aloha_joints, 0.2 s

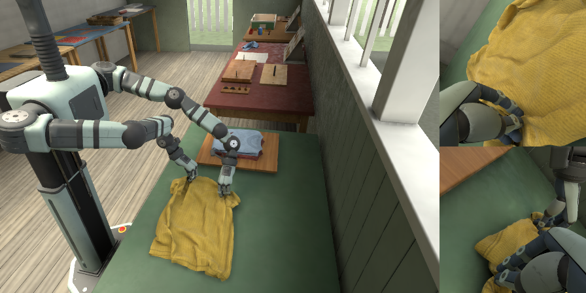R joints 78 -22 69 69 80 41 16, 438 114 832, 1 0 -100, 99 -17 1, 0, tips 13 34 105, 18 43 106, 5 42 106, -11 38 103. L joints 79 7 47 33 11 -53 -114, 590 64 817, 2 -5 -100, 4 100 -5, 0, tips 13 -47 102, 18 -57 105, 3 -37 104, -11 -43 102. Torso joints 787. Base. Camera 765 -716 1610, -19 80 -58, 98 22 -2
[1.374, 0.119, 0.827, 0.578, 0.187, -0.918, -1.994, 0.00, 0.013, -0.047, 0.102, 0.018, -0.057, 0.105, 0.003, -0.037, 0.104, -0.011, -0.043, 0.102, 1.368, -0.376, 1.199, 1.213, 1.402, 0.710, 0.283, 0.00, 0.013, 0.034, 0.105, 0.018, 0.043, 0.106, 0.005, 0.042, 0.106, -0.011, 0.038, 0.103, 0.787, 0.000, 0.000, 0.000]

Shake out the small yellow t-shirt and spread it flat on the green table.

[1.365, 0.113, 0.819, 0.565, 0.189, -0.919, -1.994, 0.00, 0.014, -0.058, 0.097, 0.017, -0.046, 0.102, 0.003, -0.036, 0.103, -0.011, -0.043, 0.102, 1.369, -0.376, 1.199, 1.211, 1.400, 0.709, 0.280, 0.00, 0.019, 0.072, 0.081, 0.015, 0.020, 0.094, 0.004, 0.031, 0.099, -0.011, 0.038, 0.103, 0.786, 0.000, 0.000, 0.000]
